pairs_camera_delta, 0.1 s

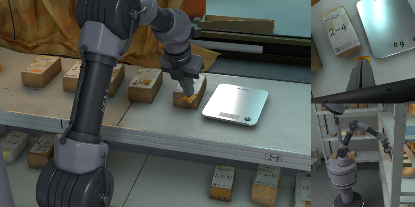R 97 -39 1369, 22 58 78, 88 23 -41, 1. Camera 765, -2 -86 -51

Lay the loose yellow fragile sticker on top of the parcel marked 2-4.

position x=+1 y=-2 z=+6 rotation rx=+0.0 ry=-0.9 rz=-0.5 grip=-1
